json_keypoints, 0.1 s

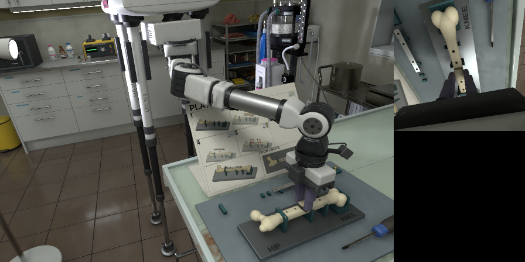R 904 29 85, 0 -1 -100, 100 -8 0, 21. Base. Camera 1256 -398 552, -82 35 -45, 43 90 -7
{"arm": {"points": [904.0, 30.6, 204.9, 883.7, 30.8, 84.9, 924.5, 27.5, 85.0]}, "base": [0.0, 0.0, 0.000]}

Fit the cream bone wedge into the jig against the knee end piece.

{"arm": {"points": [903.8, 30.4, 198.9, 885.2, 30.6, 78.9, 923.1, 27.7, 79.0]}}
